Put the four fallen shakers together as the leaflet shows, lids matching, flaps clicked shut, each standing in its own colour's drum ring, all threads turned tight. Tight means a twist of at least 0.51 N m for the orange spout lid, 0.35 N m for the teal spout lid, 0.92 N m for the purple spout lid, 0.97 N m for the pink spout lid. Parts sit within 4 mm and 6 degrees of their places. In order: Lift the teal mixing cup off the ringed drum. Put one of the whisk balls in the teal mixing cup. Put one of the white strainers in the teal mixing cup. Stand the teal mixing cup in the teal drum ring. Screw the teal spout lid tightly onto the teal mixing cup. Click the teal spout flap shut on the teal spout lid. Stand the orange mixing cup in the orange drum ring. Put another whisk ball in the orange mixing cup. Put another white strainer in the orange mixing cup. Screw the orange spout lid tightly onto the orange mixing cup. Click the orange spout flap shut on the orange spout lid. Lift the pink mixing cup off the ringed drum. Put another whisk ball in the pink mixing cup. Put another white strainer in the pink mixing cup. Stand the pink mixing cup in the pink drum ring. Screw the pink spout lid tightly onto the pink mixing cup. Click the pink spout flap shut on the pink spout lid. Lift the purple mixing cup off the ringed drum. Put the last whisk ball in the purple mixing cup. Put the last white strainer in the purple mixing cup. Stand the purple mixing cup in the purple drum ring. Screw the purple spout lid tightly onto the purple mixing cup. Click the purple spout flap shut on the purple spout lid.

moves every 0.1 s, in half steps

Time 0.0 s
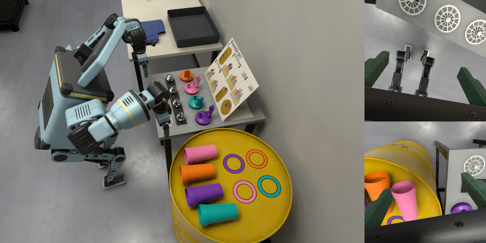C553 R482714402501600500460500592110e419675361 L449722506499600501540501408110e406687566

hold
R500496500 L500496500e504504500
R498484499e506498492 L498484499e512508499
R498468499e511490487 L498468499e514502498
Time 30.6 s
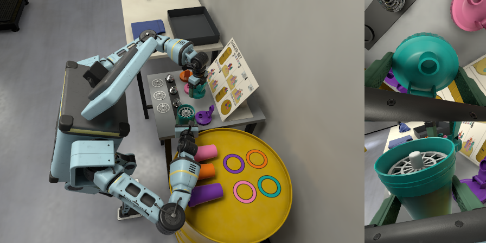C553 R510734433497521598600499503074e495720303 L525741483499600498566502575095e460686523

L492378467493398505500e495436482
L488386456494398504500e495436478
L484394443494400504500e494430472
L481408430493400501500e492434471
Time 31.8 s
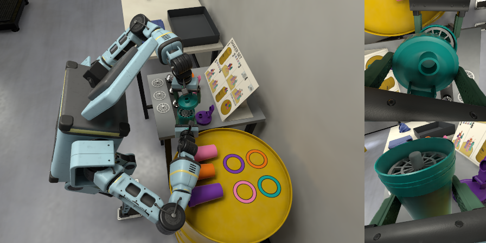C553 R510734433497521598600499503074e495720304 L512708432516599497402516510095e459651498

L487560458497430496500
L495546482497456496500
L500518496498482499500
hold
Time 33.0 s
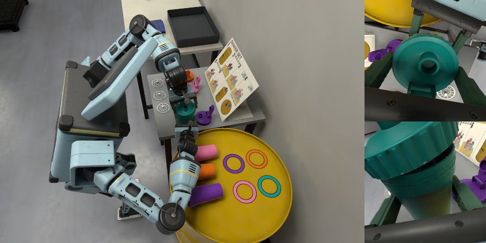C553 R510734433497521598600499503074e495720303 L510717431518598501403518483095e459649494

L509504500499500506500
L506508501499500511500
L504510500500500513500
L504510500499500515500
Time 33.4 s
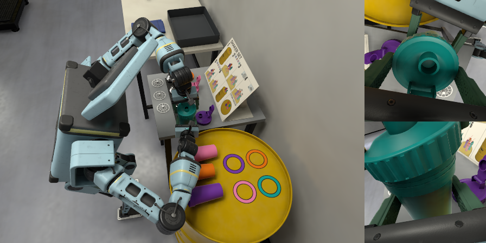C553 R511734433498521598600500502074e495720304 L510719431508600500402508484095e462652493

L502510501499500515500
L500512500498500513500
L498512499501500507500
L498510499
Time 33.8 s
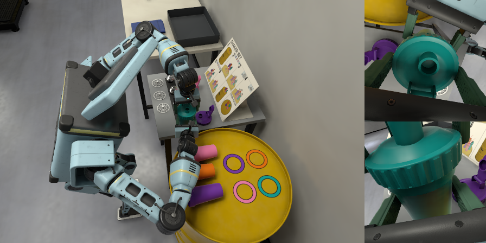C553 R511734433498521598600499503074e495719303 L510721431500600500401500484095e465655492

hold
hold
hold
L502506501500524500500
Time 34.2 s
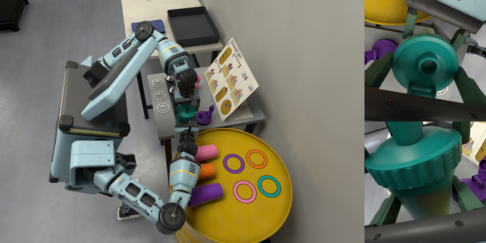C553 R510734433498521598600499503074e495720303 L510721431500600500401500486095e465655492

R498496499502496501500 L500506500501552498500
R497496501501492503500 L500506500500580496500e508518511
R497496501501492503500 L500506500499600497500
R497496501501492503500 L500506500499610497500
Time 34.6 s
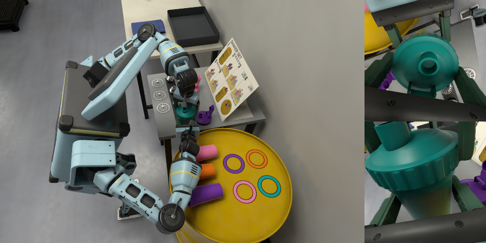C553 R510734432493522597600499507074e495723304 L510721431499600500411499546095e467659494

R499498502501492503500 L500506500500612496500e510524512
R500496500502492501500 L500506500500612496500
R498496499502492501500 L500506500501612498500
R497496501501492503500 L500506500501614498500
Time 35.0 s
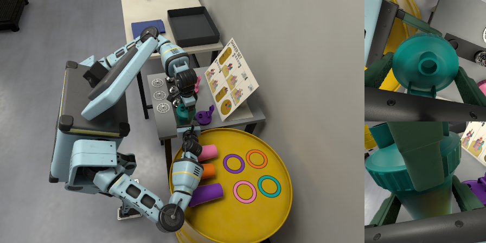C553 R510734432487522597599499514074e494726305 L510721431500600500475500597095e469665496

R499498502501492503500 L499508502501614498500
R500498500502492501500 L499508502499612497500e506522510
R500496500502492501500 L500506500501612498500
R500496500502492501500 L500506500501612498500
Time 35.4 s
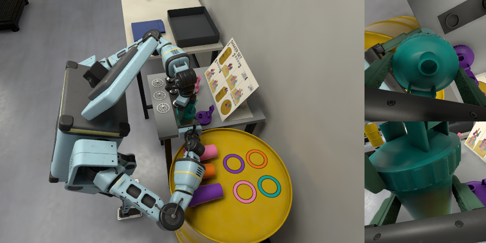C553 R510734433481522596598499520074e494728307 L510722431501600500555500584095e470670497

R498496499502492501500 L499506502501612498500
R500498500502492501500 L499508502500612500500
R500496500502492501500 L499506502503612499500e505518503
R501496498502492501500 L499506502503612499500
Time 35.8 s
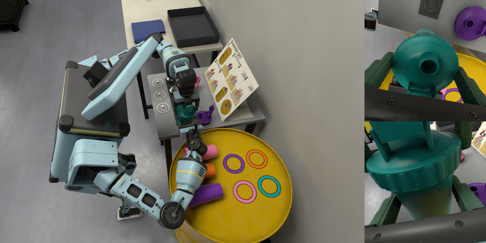C553 R510734433475521594597499526074e495730309 L510722431501600499599499516095e472674498

R499496497501494503500 L500506500503614499500
R499498497499494502500 L501508503502614501500
R498498499499492502500 L501508503501612498500
R500498500502490501500 L501508503501612498500e504514502
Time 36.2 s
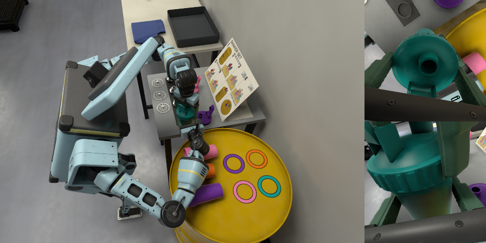C553 R510734433470522593595499531074e495731311 L510722431500600498578499438095e473679498

R498496499502492501500 L501506503504612497500
R499496497502492501500 L500506500504612497500
R499498497501492503500 L500506500503612499500
R498498499501492503500 L502506501503612499500
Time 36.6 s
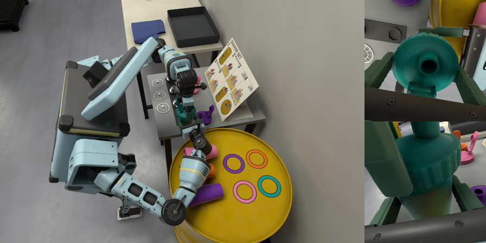C553 R509734432465521591593499536074e496732313 L510722431499600499507499400095e474682497

R500498500500492500500 L502508501501610498500
R498496499500492500500 L500506500502602496500e502510501
R498496499500494500500 L500506500502590496500
R498496499501494503500 L500506500501572498500
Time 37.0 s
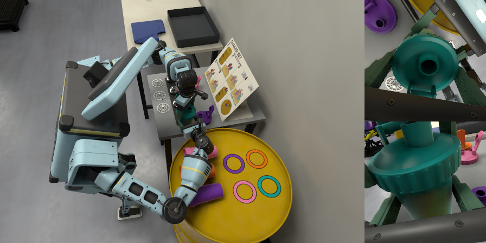C553 R509734432461522589591499541074e497732315 L510722431500600499445499416095e475684497

L500506500501556498500
R500496500501496503500 L500506500501542498500
L500506500501530498500
L500506500501518498500
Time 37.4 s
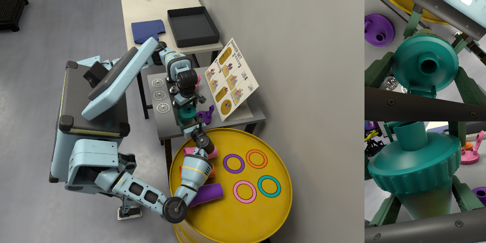C553 R510734432460522589591499541074e497732315 L510722431499600499422499437095e475685497

R498498499
hold
hold
L500506500501506498513
hold
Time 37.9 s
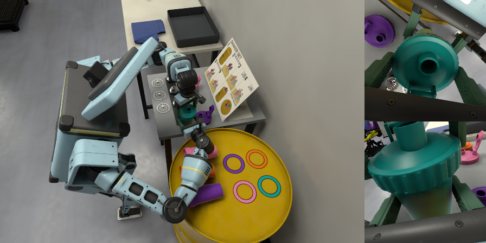C553 R509734432460521589591499541074e497732315 L510723431499600499421499438099e475686497

R498498499500496500500 L500504500501504498500
Re503492499
L497494501
R500502500 L496476503
